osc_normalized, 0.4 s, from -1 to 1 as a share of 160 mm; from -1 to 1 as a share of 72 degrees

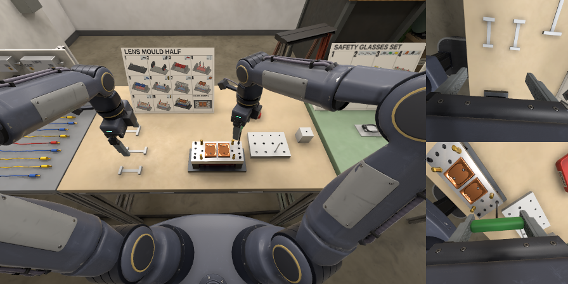R 434 -102 187, 0 0 -100, 86 -51 0, 83. L 388 278 187, 0 0 -100, 100 0 0, 110. Base. Head 0 55. Camera 44 1 656, 57 0 -82, 0 -100 0

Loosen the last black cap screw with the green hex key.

[-0.002, 0.002, -0.019, 0.002, 0.001, 0.238, -0.27, 0.000, 0.000, 0.000, 0.000, 0.000, 0.000, -1.00, 0.000, 0.000, 0.000, 0.000, 0.000]
